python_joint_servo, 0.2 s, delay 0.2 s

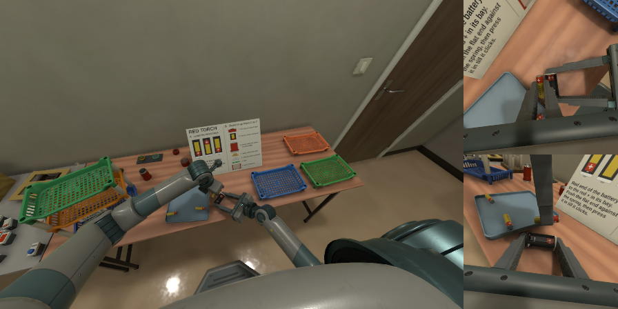R joints -13 14 -18 110 -136 36 -40, 487 -52 19, 64 62 -45, 70 -72 0, 62. L joints 42 16 -70 105 -141 91 28, 513 -33 65, 17 -17 -97, -72 -69 0, 13. Torso joints 833. Base. Camera 130 -20 776, 64 -17 -75, -25 -97 0
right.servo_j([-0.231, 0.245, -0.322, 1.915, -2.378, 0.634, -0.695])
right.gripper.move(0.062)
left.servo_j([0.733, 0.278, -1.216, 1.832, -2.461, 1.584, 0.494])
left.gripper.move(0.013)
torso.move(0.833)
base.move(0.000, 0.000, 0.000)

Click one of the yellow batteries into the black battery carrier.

right.servo_j([-0.231, 0.244, -0.322, 1.915, -2.381, 0.634, -0.695])
right.gripper.move(0.052)
left.servo_j([0.709, 0.242, -1.248, 1.832, -2.499, 1.600, 0.532])
left.gripper.move(0.000)
